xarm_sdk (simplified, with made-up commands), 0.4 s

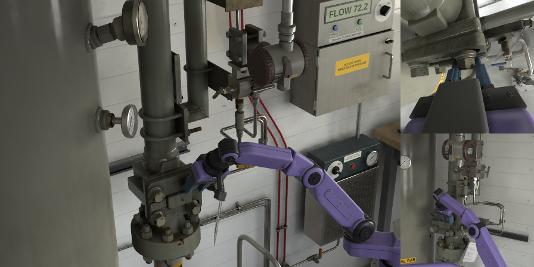R 585 187 1308, 53 -34 -78, -69 -70 -17, 32. Camera 150 1709 2285, 23 -86 -46, -97 -25 -3
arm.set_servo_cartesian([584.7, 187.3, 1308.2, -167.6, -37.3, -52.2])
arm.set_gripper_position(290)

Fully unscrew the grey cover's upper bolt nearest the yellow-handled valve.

arm.set_servo_cartesian([586.7, 185.1, 1296.3, -172.8, -37.6, -49.5])
arm.set_gripper_position(206)
